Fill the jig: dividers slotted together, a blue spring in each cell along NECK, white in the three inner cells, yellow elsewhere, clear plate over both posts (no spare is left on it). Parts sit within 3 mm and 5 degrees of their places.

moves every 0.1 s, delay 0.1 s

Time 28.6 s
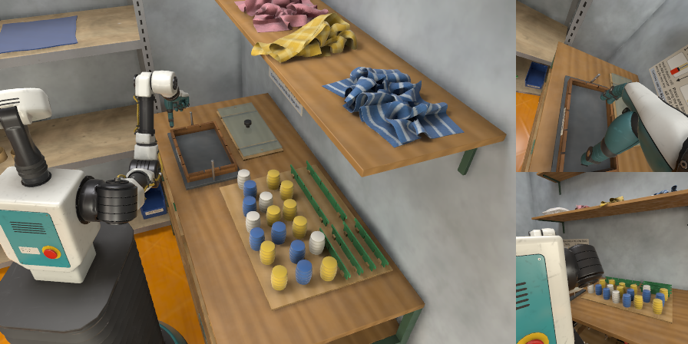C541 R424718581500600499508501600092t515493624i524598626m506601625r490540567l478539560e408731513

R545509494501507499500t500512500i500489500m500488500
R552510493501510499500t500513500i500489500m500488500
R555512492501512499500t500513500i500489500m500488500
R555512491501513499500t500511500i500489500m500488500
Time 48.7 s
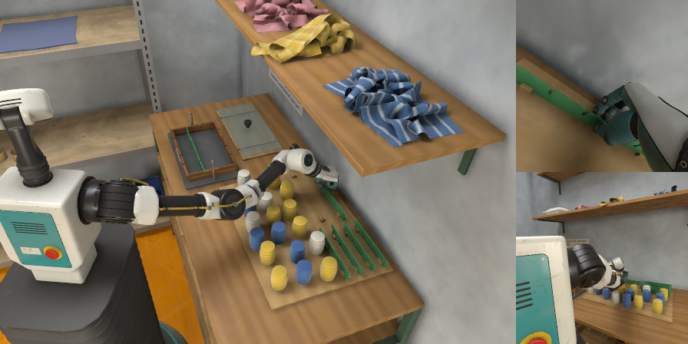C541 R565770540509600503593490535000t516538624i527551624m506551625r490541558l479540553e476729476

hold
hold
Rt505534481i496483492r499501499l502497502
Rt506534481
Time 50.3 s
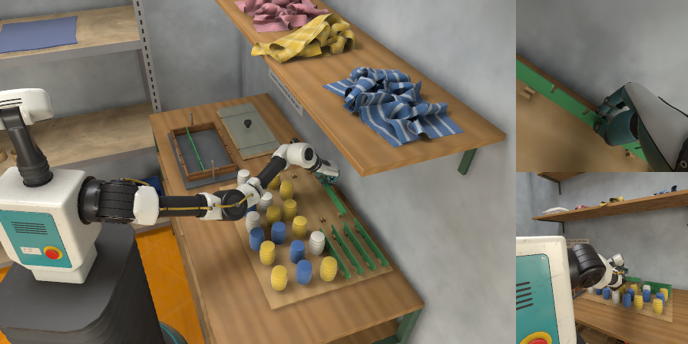C541 R565764540509600503593490535000t515539623i523552625m506552625r490542557l479538554e478728475

R470459514
R458471521
R450483526
R447494528
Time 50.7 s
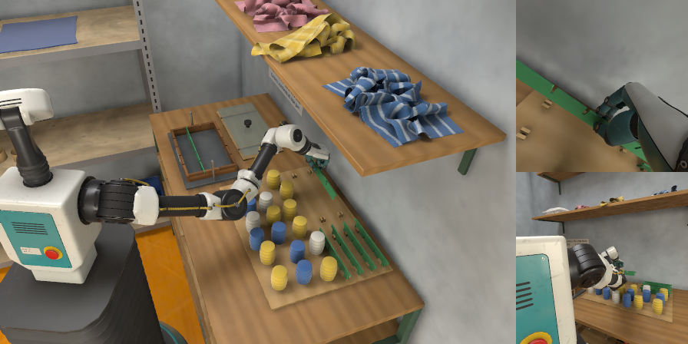C541 R553748546509599504593490535000t515539623i523552625m506552625r490542557l479538554e478728475

R446498529
R446500529
R446499529
R446499528
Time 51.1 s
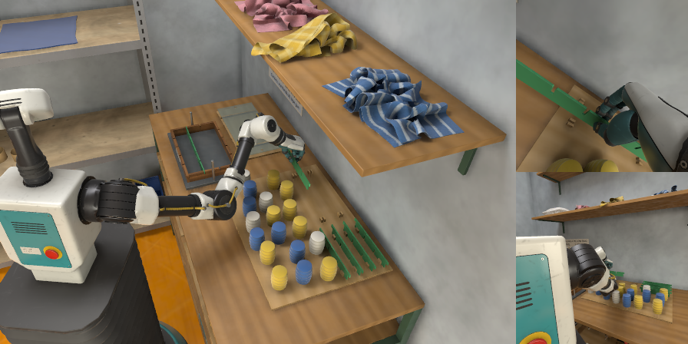C541 R534748556509599504593490535000t515539623i523552625m506552625r490542557l479538554e469735482

R446499528
R446500528
R447499528
R447500528
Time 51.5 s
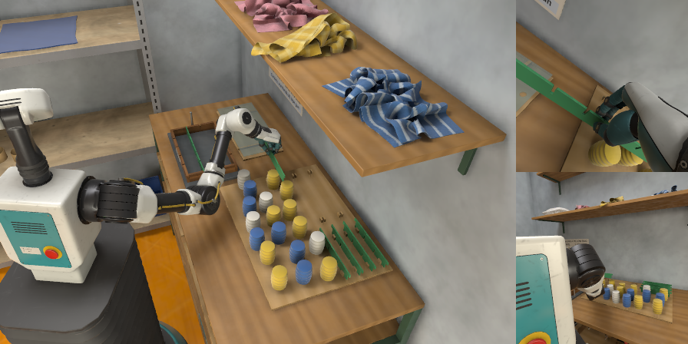C541 R510749569509600504593490535000t515539623i523552625m506552625r490542557l479538554e455740492

R447499529
R447499528
R447499528
R447499528
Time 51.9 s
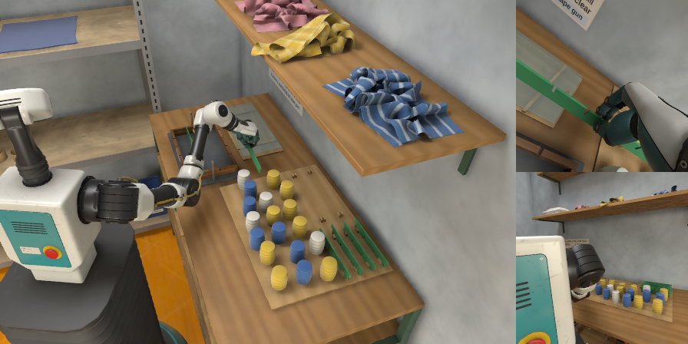C541 R489749580509600503593490535000t516539623i523552625m506552625r490542557l479538554e438741502

R447500529
R447500529
R448500528
R451502526
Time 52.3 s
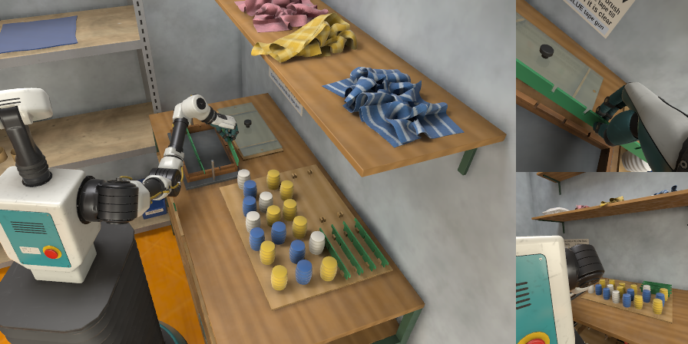C541 R468750592509600503593490535000t516540623i523552625m506552625r490542557l479538554e423737509

R457505522
R467508516
R475510512
R485512507
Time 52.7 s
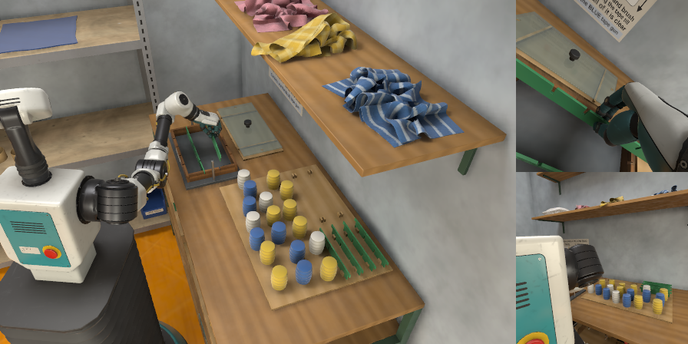C541 R452753600509600503593490535000t516540623i523552625m506552625r490542557l479538554e412731513

R491511504
R496506500
R498501499
hold
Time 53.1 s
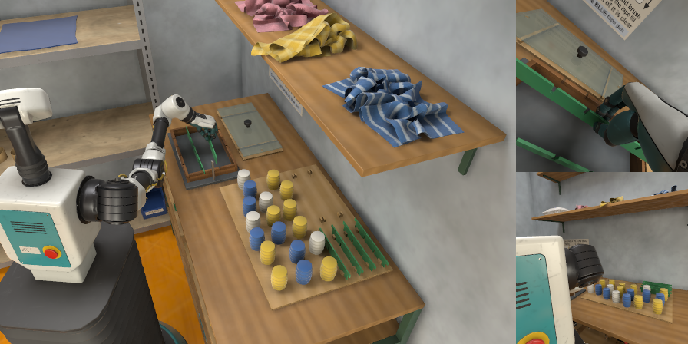C541 R449757601509600503593490535000t516540623i523552625m506552625r490542557l479538554e409731514

R499498499
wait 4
R500498499
hold
hold
hold
R498499499501498499500
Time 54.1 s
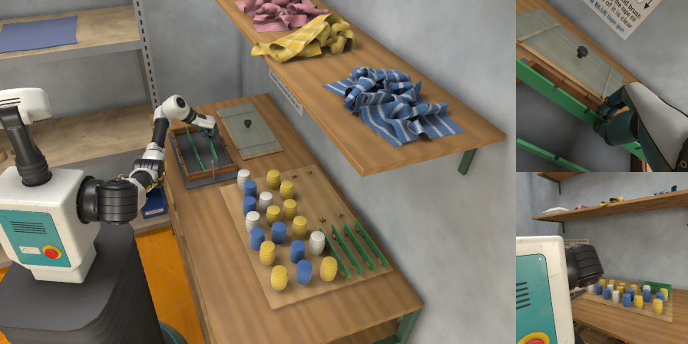C541 R450757602509600503593490535000t516540623i523552625m506552625r490542557l479538554e409731514

R498501498503495499500
R498504497503494499500
R499504498
R499504499
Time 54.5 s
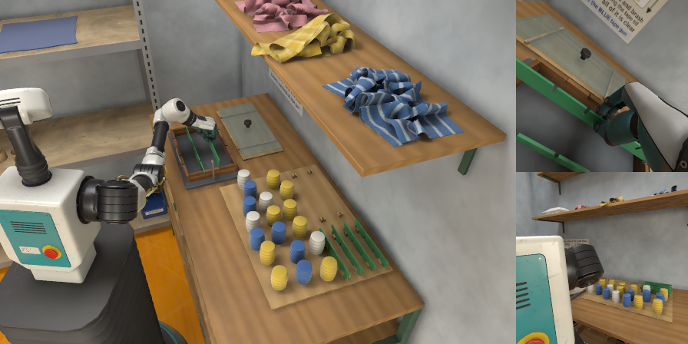C541 R449758601510599507591489539000t516540623i523552625m506552625r490542557l479538554e409735512

R499504499
R499505498
R499504499
R499504499
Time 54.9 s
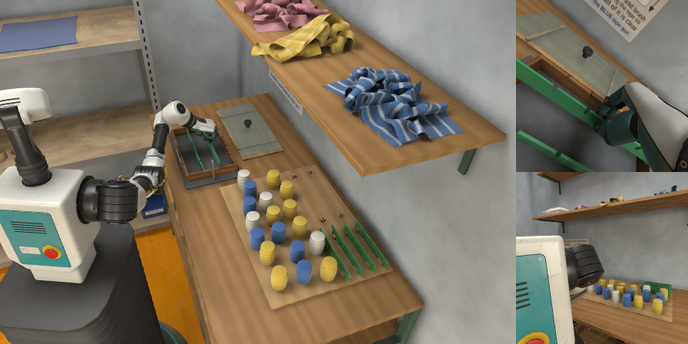C541 R449761601510599507591488540000t516540623i523552625m506552625r490542557l479538554e409736511

R499504499
R499504499
R499504499
R499504499
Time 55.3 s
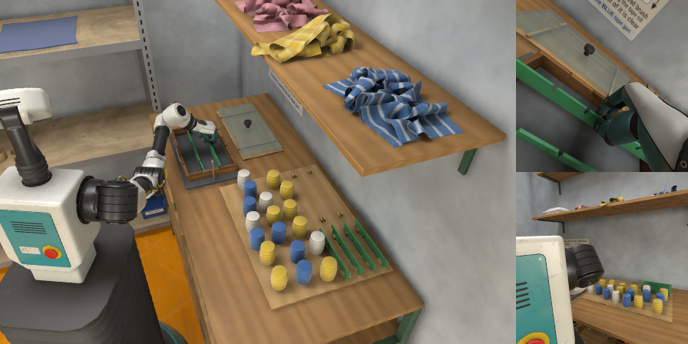C541 R449763601510599507591488540000t516540623i523552625m506552625r490542557l479538554e409736510

R499504498
R499504499
R499504499
R499504498
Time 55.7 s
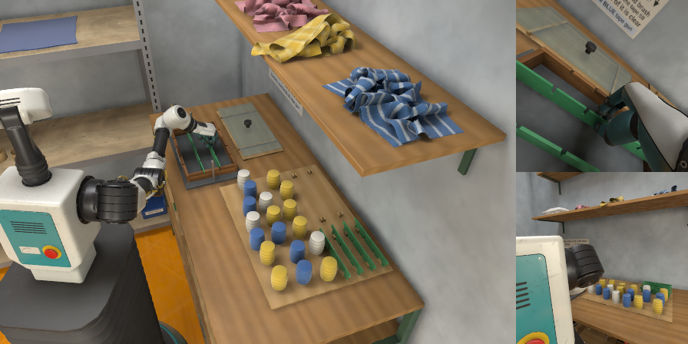C541 R449766601510599507591488540000t516540623i523553625m506552625r490542557l479538554e409737510

R499504498
R499504499
R499505499
R499503499
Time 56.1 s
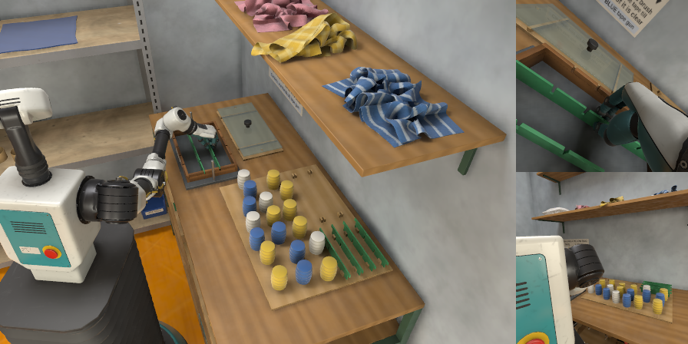C541 R449768601510599507591488540000t516540623i523553625m506552625r490542557l479538554e409738509

hold
R499499499
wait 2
Rt503525488i497487494m499488493l500500501
Rt501508497i499496498m500496498l500500501
Rt500499500i500501500m500501500l501500500
Rt500497500i501503500m500503500l501500500
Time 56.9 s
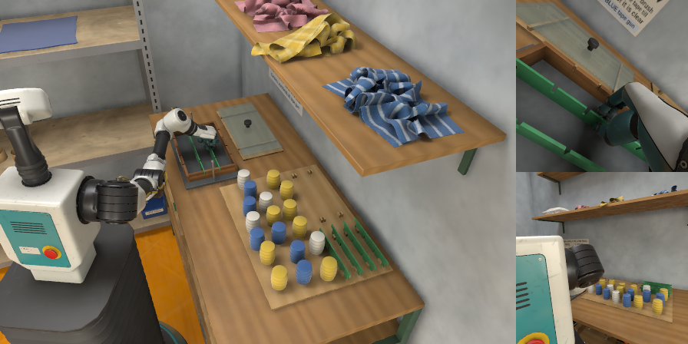C541 R449769601510599507591488540000t515539623i522553625m506552625r490542557l479538554e409738509

Rt500495500i500506500m500507500r500500501
Rt500482500i501519499m500517499r500499504l500500503
Ri501516500m500517500
Rt500490500r501497504
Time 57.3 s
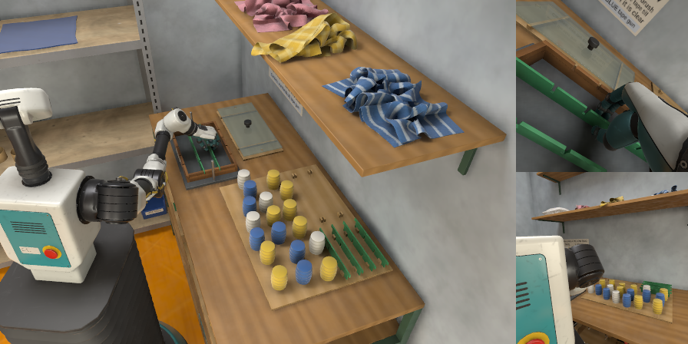C541 R449769601510599507591488540022t515528624i523565625m506564624r490541559l479538556e409738509

Rt500498501m500504501r500499505l501500501
Rl501500501
R499497499r500501503
R499491499r500500502l500501501
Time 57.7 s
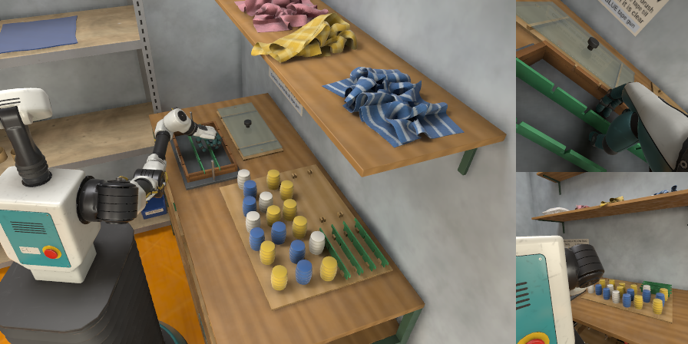C541 R449769601510599507591488540035t515522624i524572625m506571625r490540564l479538557e409738509

R499485499r500500502
R499479499l500501501
R498476499
R498474499
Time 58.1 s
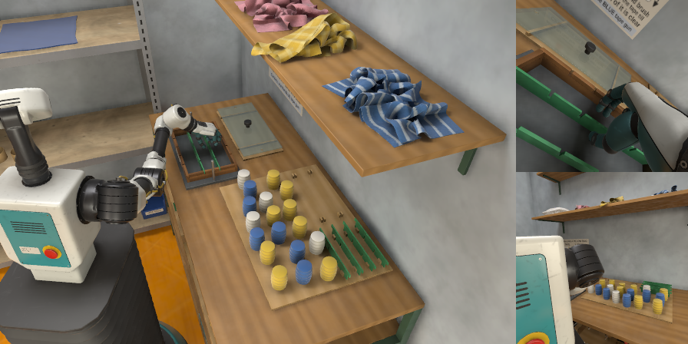C541 R449764601510599507591488540035t516522625i524572625m506571625r490540566l479539559e409737510

R499476499l500500501
R499485499
hold
hold
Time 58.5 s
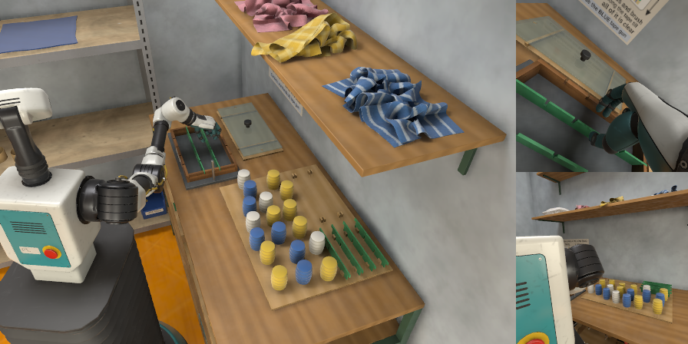C541 R449757601510599507591488540035t516522625i524572625m506571625r490540566l479539560e409735511

R499498499
B501499494
B502497479
B503494464
B504493457
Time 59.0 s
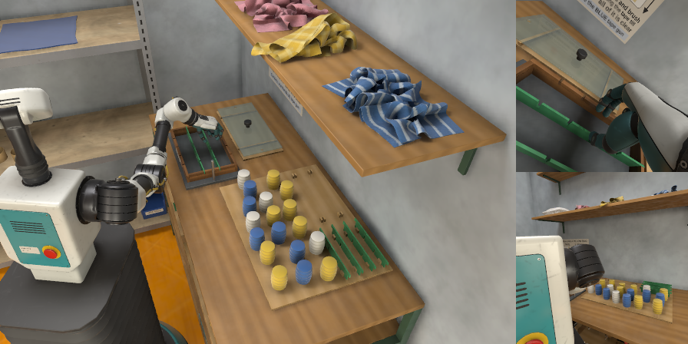C541 R454757599510599507592488538035t516522625i524572625m506571625r490540566l479539560e412734511

B504494462
B502497477
hold
hold
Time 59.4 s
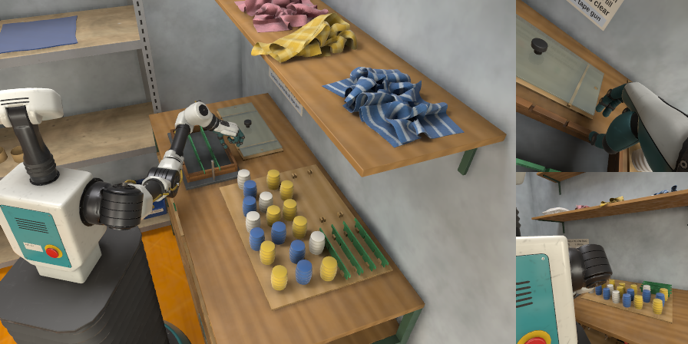C541 R474757590510599506595489528035t516522625i524572625m506571625r490540566l478539560e422735507

R497497499500500499500
hold
hold
R504493495
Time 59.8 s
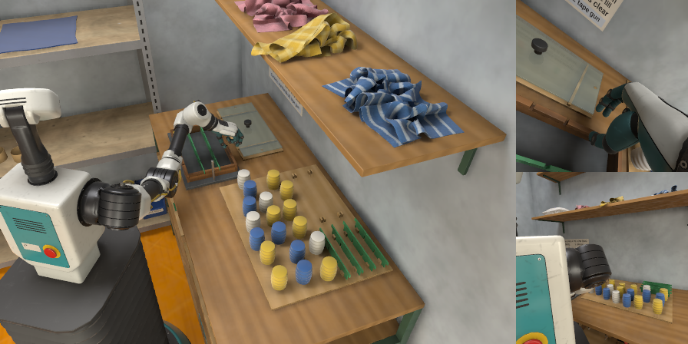C541 R473757590511599506595488528035t516522625i524572625m506571625r490540566l479539560e421735507

R508486491
R516485483
R524489476
R533494469
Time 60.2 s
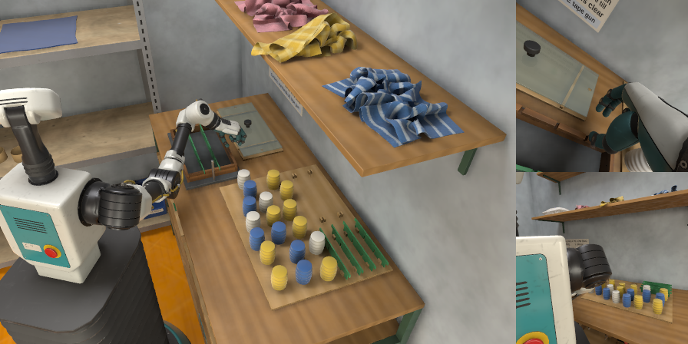C541 R477753587511599506595488528035t516522625i524572625m506571625r490540566l479539560e424736506

R539495464
R543497461499499500500
R543498460
R542498460500499500500
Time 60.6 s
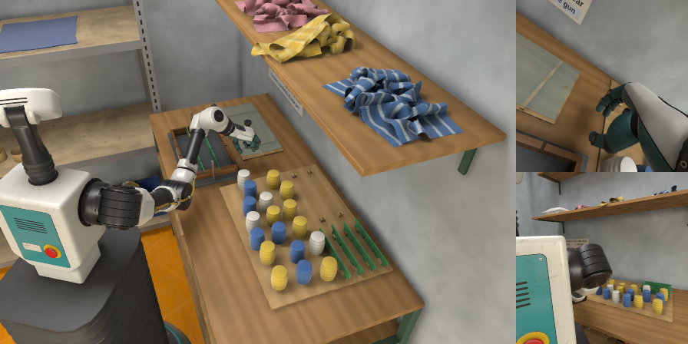C541 R492752574511599506595488528035t516522625i524572625m506571625r490540566l479539560e434743498

R542498461500499500500
R542498461
R542498461499499500500
R542498461
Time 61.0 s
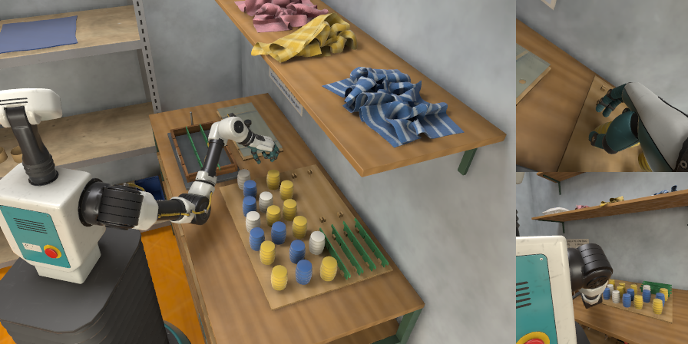C541 R510752559511599505595488530035t516522625i524572625m506571625r490540566l479539560e450747487

R543498461499499500500
R543498461500499500500
R543498460500499500500
R542498460500499500500
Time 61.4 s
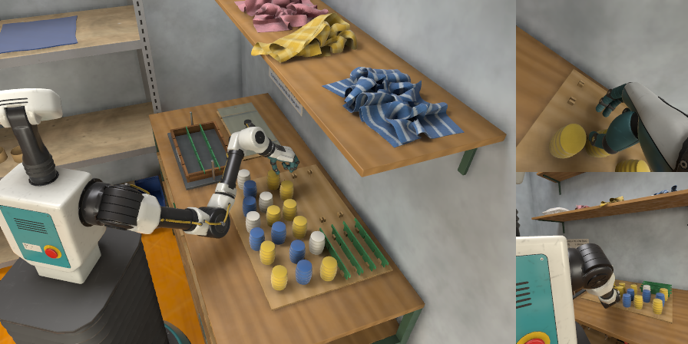C541 R528752544510599505594489531035t516522625i524572625m506571625r490540566l479539560e466746472

R542498460
R542498461500499500500
R542498461
R543498461499499501500
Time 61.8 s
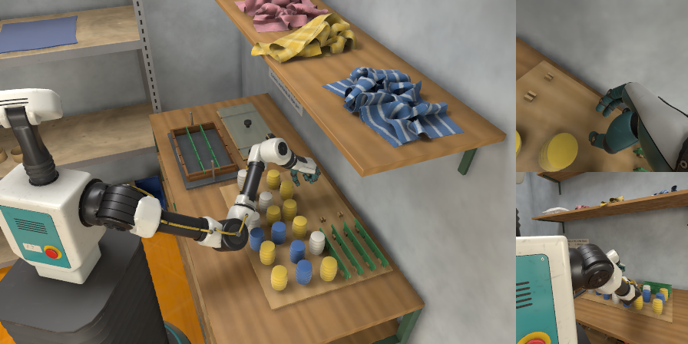C541 R546753529510599504594489533035t516522625i524572625m506571625r490540566l479539560e481739453

R543497461
R543497460500499500500
R542498460
R542498460500499499500
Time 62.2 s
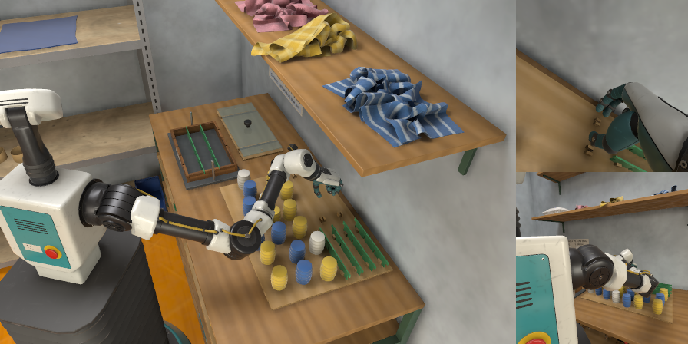C541 R563753514509600504594491534035t516522625i524572625m506571625r490540566l479539560e490726439

R541499461
R538500464
R533501469500500500500
R525504476
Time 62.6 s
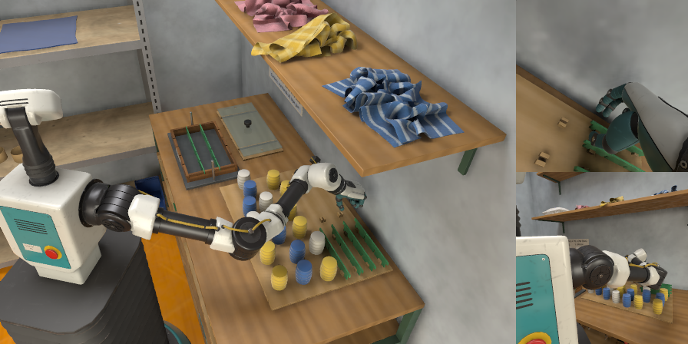C541 R579753501509600504593490535035t516522625i524572625m506571625r490540566l479539560e494717434

R519506481
R512508487
R506509492
R502506495
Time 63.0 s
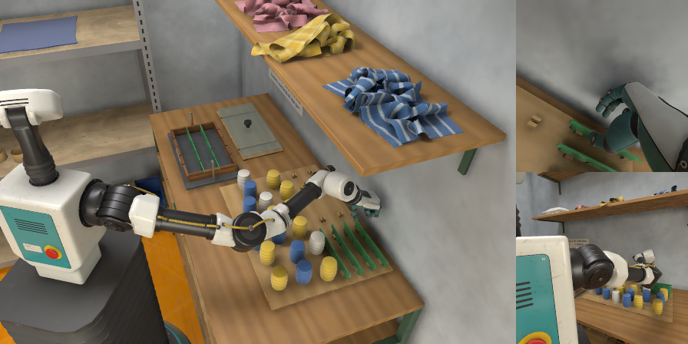C541 R590756492508600504593491535033t516522625i524572625m506568625r490540566l479539560e493718440

Rm500506500
hold
Rm500508501
Rm500509501
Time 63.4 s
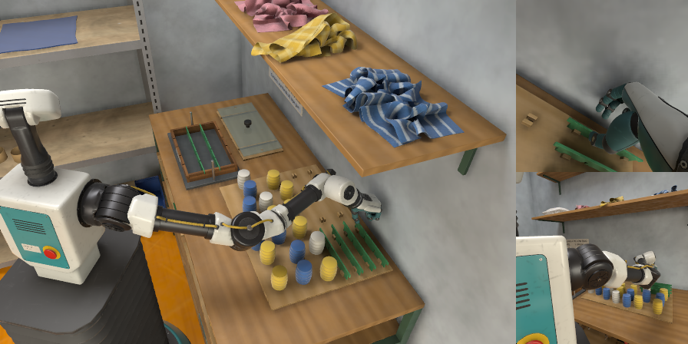C541 R591757490510599504593489535032t516522625i524572625m506566624r490540566l479539560e493719441

R499506500t499506499i500496500m500498501
R499516500t499506500m500497501
R498525501t500506500i500496500m500496501
R497523502t500504500i500496500m500495500
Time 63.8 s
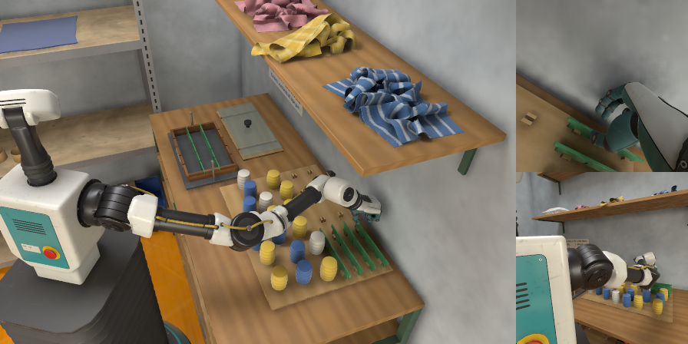C541 R591760490510599504593489535026t515526624i524569625m506565625r490540566l479539560e492720441

R496517501t500505500i500496500m500495500
R496512500t500505500i500496500m500495500
R495507499t500504500i500496500m500495500
R496502498t500505500i500496500m500495500
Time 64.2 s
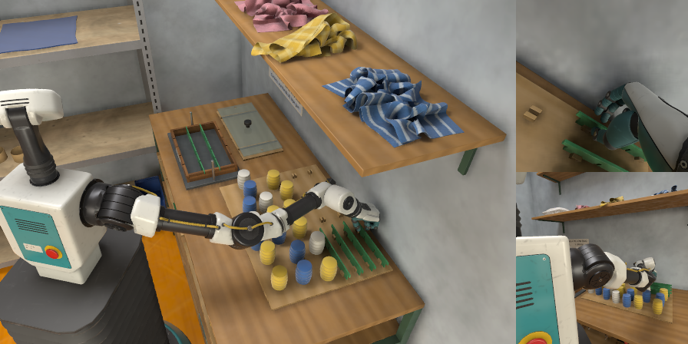C541 R592769491509600504593490535015t515531625i524564625m506558625r490540566l479539560e491723445

Rt500505500i500496500m500495500
Rt500505500i500496500m500495500
Rt500500499i500496500
Rt500499499i500495500m500499499
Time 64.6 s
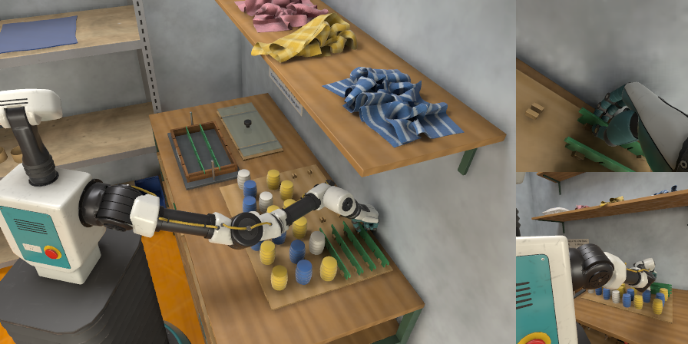C541 R591770491509600504593490535007t515535625i524560625m506553626r490540566l479539560e491723445

Ri500495500m500500499
Ri500495500
Ri500495500
Rt501513496i499495498m499493497r500500499l500500499
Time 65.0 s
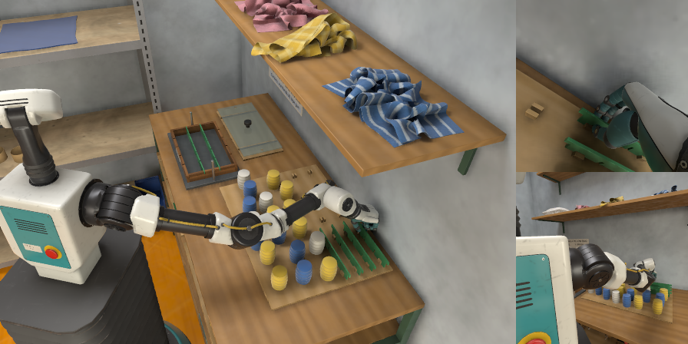C541 R591770491509600504593491535004t515535624i524554625m506552625r490540566l479539560e491723445

Rt503526489i497489494m499487493r500500497l501500497
Rt505536481i496485491m498482489
Rm498484490r500500497l501501497
Rt505536481m496484490r500500497l501501497
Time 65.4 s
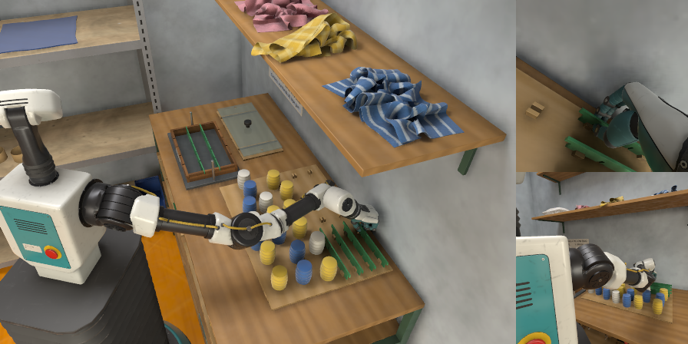C541 R591770491509600503593491535000t515537623i522550624m508550624r490540564l479539557e491723445

Ri500486493r500500497
Rt506535482m499483490l501498499
Ri501485493
hold
hold
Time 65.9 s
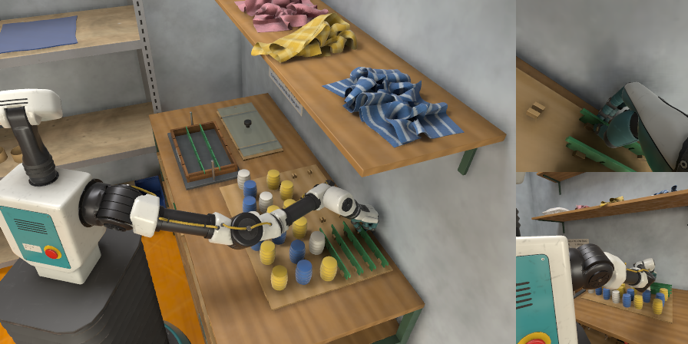C541 R591770491509600504593491535000t514537623i518550624m506550624r490540561l480538555e491723445

hold
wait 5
R498489499
R498479500
R497466501
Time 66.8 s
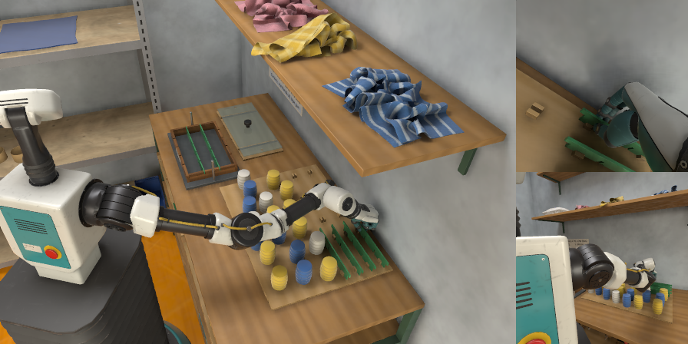C541 R591769491509600503593491535000t514538623i520551624m506550625r490540561l480538555e491723445

R493460503
R483460513500499500500
R471465525500497500500
R463476534500494500500
